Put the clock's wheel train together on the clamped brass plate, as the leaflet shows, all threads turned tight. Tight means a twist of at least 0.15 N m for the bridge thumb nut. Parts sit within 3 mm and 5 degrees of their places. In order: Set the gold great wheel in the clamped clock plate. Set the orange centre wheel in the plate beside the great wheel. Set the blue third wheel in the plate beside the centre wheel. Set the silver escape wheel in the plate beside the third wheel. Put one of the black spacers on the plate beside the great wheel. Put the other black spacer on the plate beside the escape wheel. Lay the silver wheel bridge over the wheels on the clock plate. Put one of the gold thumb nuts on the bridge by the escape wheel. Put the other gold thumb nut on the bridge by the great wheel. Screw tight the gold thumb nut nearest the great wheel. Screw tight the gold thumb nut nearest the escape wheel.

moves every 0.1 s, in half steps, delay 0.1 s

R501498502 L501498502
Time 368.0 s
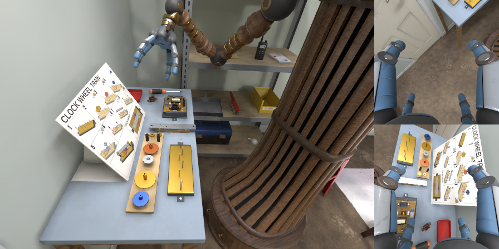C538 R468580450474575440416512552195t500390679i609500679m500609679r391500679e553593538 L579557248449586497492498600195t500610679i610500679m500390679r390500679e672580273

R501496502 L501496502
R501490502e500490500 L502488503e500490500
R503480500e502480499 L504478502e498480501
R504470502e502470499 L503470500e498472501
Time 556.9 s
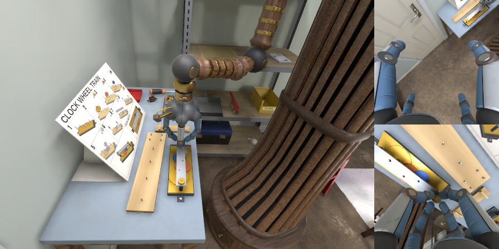C538 R501625388500600500488500599027t500477678i523500679m500524679r477500679e578567458 L579499247449586497492498600195t500610679i610500679m500390679r390500679e672522272

R501498502500410500500m500501500r499500500
R501498504500410500500t500499500
R501498504500408500500
R501498502500408500500
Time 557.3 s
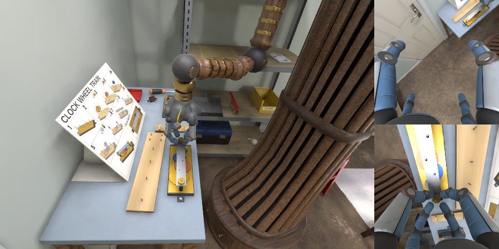C538 R501625389500600500426499568030t500476678i524500679m500525679r476500679e578568458 L579499247449586497492498600195t500610679i610500679m500390679r390500679e672522272

R503500500500410500500
R501500502500410500500
R501498502500410500500
R500498503500410500500
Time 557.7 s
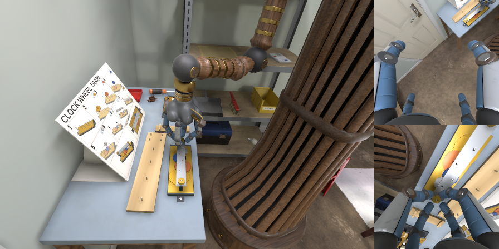C538 R501625388499600500400499504030t500475678i524500679m500525679r476500679e578568458 L579499247449586497492498600195t500610679i610500679m500390679r390500679e672522272

R501500504500410500500
R502500503500410500500
R501498502500410500500
R501498502500410500500
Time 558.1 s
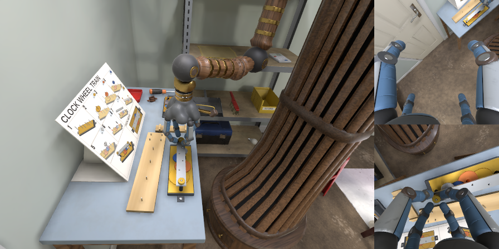C538 R501625388499600500421499438030t500475678i524500679m500525679r476500679e578568458 L579499247449586497492498600195t500610679i610500679m500390679r390500679e672522272

R501498502500408500500
R501500502500408500500
R501500502500410500500
R501498504500410500500
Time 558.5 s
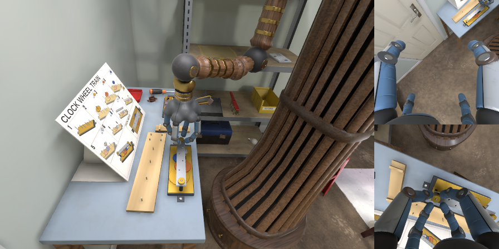C538 R501625388500600499481499402030t500475678i524500679m500525679r476500679e578568458 L579499247449586497492498600195t500610679i610500679m500390679r390500679e672522272

R501498504500410500500
R501498502500410500500
R501498502500410500500
R501498502500410500500
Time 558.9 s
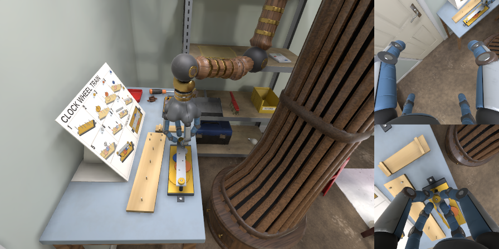C538 R501625388501600500549499413030t500475678i524500679m500525679r476500679e577567458 L579499247449586497492498600195t500610679i610500679m500390679r390500679e672522272

R501500502500410500500
R500500503498410501500
R500500503498408501500
R502500503500408500500
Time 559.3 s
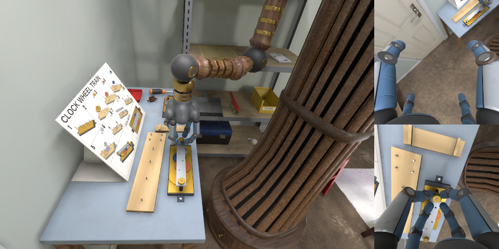C538 R501625388501600500594499465030t500475678i524500679m500525679r476500679e577567458 L579499247449586497492498600195t500610679i610500679m500390679r390500679e672522272

R502500503500410500500
R501500502498410501500
R501500502498412501500
R501498502500442500500
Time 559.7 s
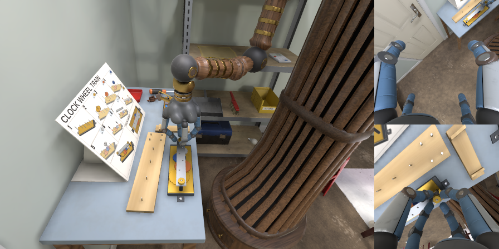C538 R501625388501600500594499534030t500475678i524500679m500525679r476500679e577567458 L579499247449586497492498600195t500610679i610500679m500390679r390500679e672522272

R500498503500478500500
hold
R502500503
hold
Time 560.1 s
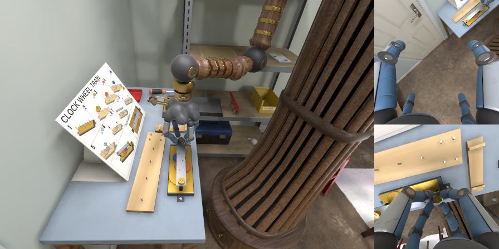C538 R501625388501600500586499551030t500475678i524500679m500525679r476500679e577567458 L579499247449586497492498600195t500610679i610500679m500390679r390500679e672522272

hold
hold
R501500502
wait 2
R501500504500502500500i498500500m500499500r501500500
R501500504500504500500t500504500i495500500m500496500r505500500
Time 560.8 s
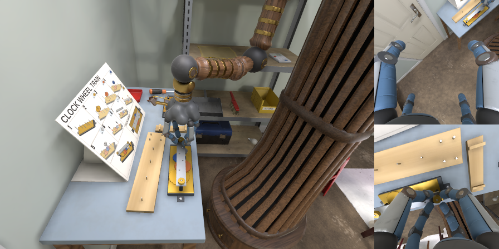C538 R501625388501600500586499550030t500475678i524500679m500525679r476500679e577567458 L579499247449586497492498600195t500610679i610500679m500390679r390500679e672522272

R501500504500510500500
R501498502500522500500t500504500i495500500m500495500r505500500
R501498502500552500500t500504500i495500500m500495500r505500500
R500498503500578500500t500504500i499500499m500495500r500500499
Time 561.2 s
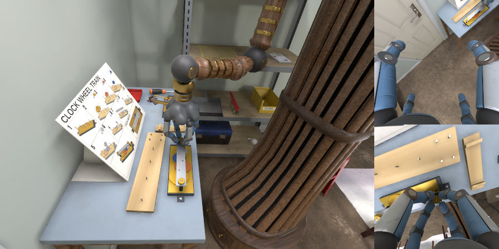C538 R501625388501600500593499537021t500480678i520500680m500521679r480500679e577567458 L579499247449586497492498600195t500610679i610500679m500390679r390500679e672522272

R501500502500590500500t500501500i496500498m500498499r504500498
R501500502500592500500t500505497i488500494m499489494r512499494
R502500503500592500500t500511493i480501489m499482489r520499490
R501498502501592502500t500514491i477501486m498479486r522499487
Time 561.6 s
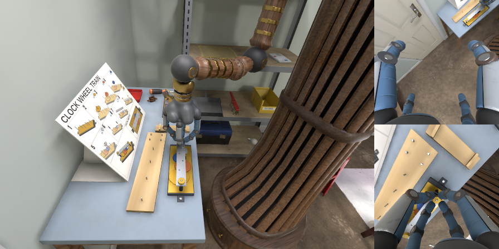C538 R501626389501600500595499469018t500481678i519499679m501519679r482501679e578567458 L579499247449586497492498600195t500610679i610500679m500390679r390500679e672522272

R501498502501592502500t500513492i478501487m499480487
R500498503500592500500t500512493m498480488
R500500503500592500500m499482490
R501506504500592500500t500504498i485501491m500488493r514500492
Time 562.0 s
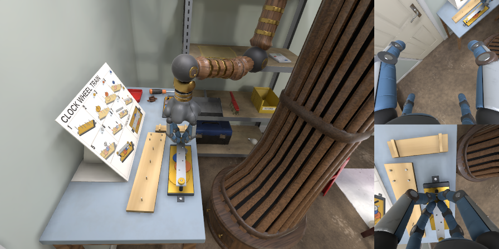C538 R501624388500600500552500414006t500488674i514500677m500513675r486500676e577567458 L579499247449586497492498600195t500610679i610500679m500390679r390500679e672522272

R501508504500592500500
R501508504500592500500t500505497i483501490m500486492r516501491
R501508504500592500500t500506496i482501489m500485491r517501490
R501508504500592500500
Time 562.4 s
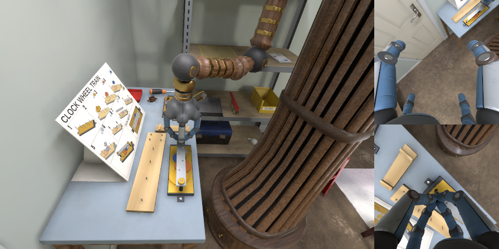C538 R501624388500600500483500401006t500488674i514499677m500513675r487499676e578567458 L579499247449586497492498600195t500610679i610500679m500390679r390500679e672522272

R501508504500592500500
R502508503500592500500
R502508503500592500500
R502506503499592498500
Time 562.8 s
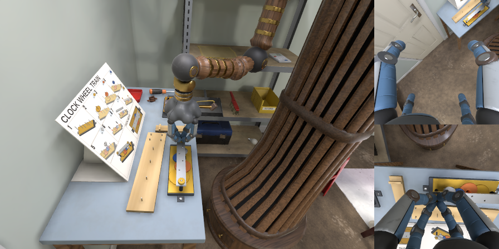C538 R500624388499600500423500437006t500487674i514499677m500513675r487499676e578567458 L579499247449586497492498600195t500610679i610500679m500390679r390500679e672522272

R502506503499592498500
R502506503500592500500
R504506502500592500500
R504506502500590500500
